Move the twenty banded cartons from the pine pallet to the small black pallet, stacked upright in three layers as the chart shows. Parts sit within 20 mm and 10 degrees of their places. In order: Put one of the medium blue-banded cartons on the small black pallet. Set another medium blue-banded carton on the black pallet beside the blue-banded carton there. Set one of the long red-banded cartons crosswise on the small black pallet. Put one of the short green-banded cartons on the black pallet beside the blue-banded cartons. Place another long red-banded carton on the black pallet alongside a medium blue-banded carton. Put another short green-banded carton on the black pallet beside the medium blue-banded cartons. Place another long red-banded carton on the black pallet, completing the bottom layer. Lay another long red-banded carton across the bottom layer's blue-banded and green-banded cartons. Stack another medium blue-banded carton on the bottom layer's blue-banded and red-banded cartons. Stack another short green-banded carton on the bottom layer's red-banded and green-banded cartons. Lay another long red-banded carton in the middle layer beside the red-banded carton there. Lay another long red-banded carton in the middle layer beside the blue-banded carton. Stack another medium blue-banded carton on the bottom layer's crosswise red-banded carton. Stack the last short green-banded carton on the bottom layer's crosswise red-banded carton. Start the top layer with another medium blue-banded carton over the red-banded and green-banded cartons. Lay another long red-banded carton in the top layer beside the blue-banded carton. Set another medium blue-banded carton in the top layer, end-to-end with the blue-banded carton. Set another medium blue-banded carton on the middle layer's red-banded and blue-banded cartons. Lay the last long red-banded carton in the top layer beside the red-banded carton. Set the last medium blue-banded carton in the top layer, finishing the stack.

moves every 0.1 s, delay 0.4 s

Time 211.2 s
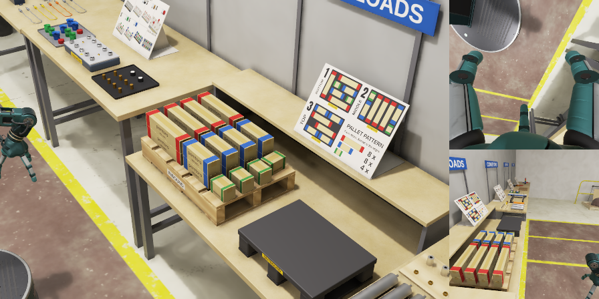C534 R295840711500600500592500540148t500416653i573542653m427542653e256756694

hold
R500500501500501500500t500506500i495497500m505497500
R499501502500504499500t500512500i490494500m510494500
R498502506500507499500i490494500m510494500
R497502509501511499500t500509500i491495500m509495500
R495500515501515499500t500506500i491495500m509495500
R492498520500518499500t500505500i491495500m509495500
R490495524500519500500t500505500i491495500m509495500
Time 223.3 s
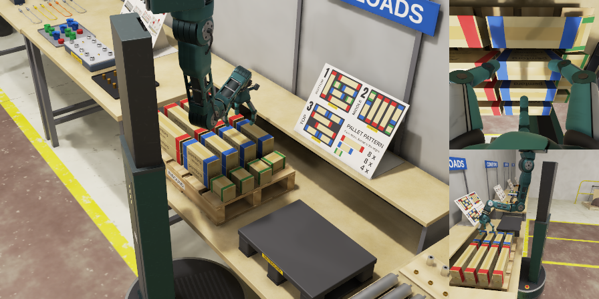C534 R514806754500600500511500401094t500445652i548528653m453527653e482758680

hold
R500501500
R500505500e500505500
R500513500e500514500
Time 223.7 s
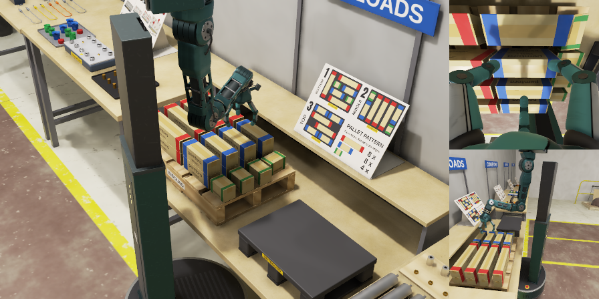C534 R514805752500600500511500401094t500445652i548528653m453527653e481758679

R500521500e500521500
R500524500e500523500
R500521500e500522500
R500515500e500517500
hold
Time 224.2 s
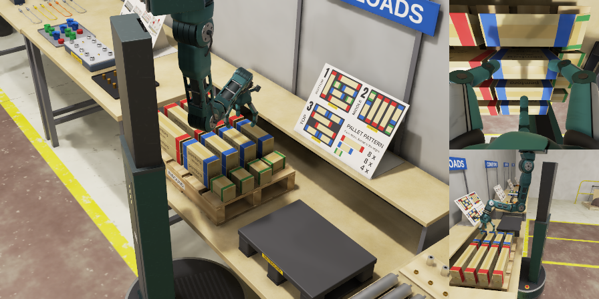C534 R514808752500600500511500401094t500445652i548528653m453527653e481760679

hold
hold
hold
R500505500500501500500t500501500
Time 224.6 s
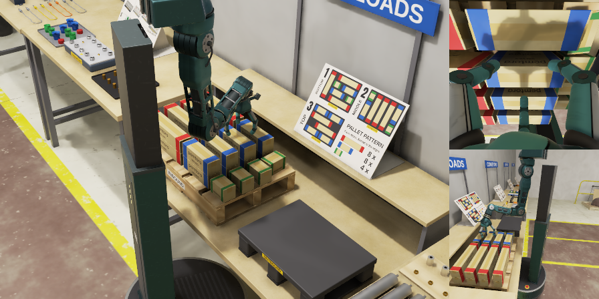C534 R514816752500600500511500401094t500445652i548528653m453527653e481769679

R501511500
R501516499
R500519499
R500517500
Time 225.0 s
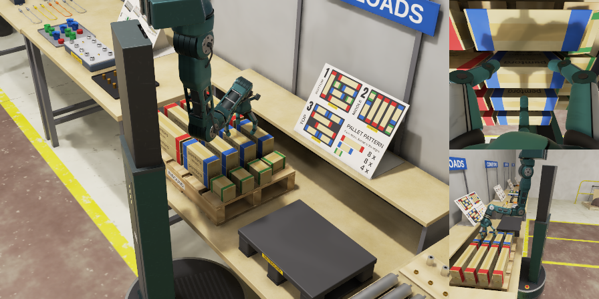C534 R514816752500600500511500401094t500445652i548528653m453527653e482769679

R500512500
R500506500
hold
hold
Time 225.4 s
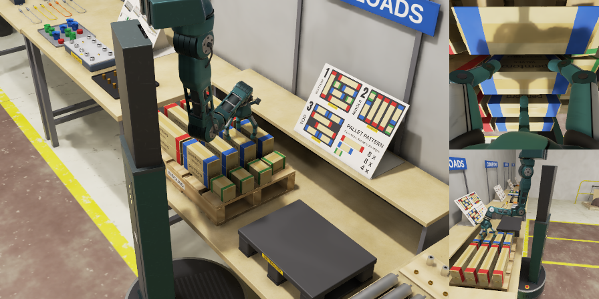C534 R515822751500600500510500401093t500445652i548528653m453527653e481769678

hold
Rt500506500i496497500m504497500
Rt500511500i491495500m509495500
Rt500512500i490494500m510494500
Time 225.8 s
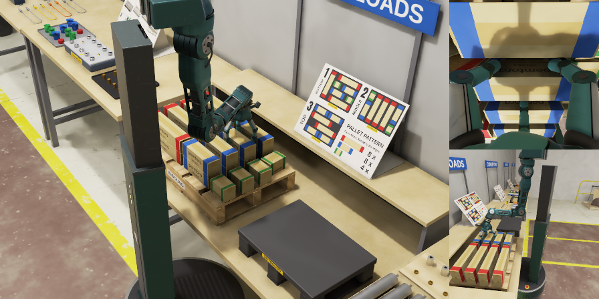C534 R514826751500600500510500401093t500445652i548528653m453527653e481769678

Rt500512500i490494500m499500500
Rt500507500i489494499
Rt500503499i496498499m507496499
Rt500507498i490495497m520488496
Rt500513496i484492495m530483492
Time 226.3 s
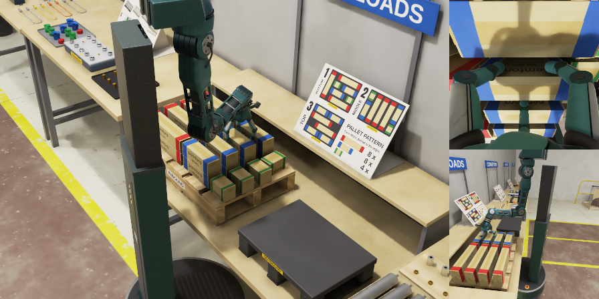C534 R514826751500600500510500401078t500455653i541524653m457525653e481769678

R500496500t500514496i482491494
R500489500t500517496i480490494m531482491
R500479500t500516496i481489493m528484492
R500469500
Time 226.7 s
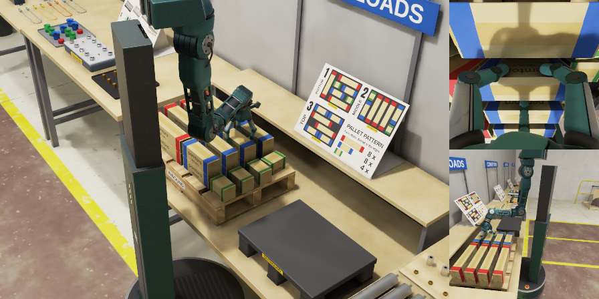C534 R514826751500600500510500401070t500460652i535520652m456525653e481769678

R501462499t500512496
R503461497
R510469487
R521482471
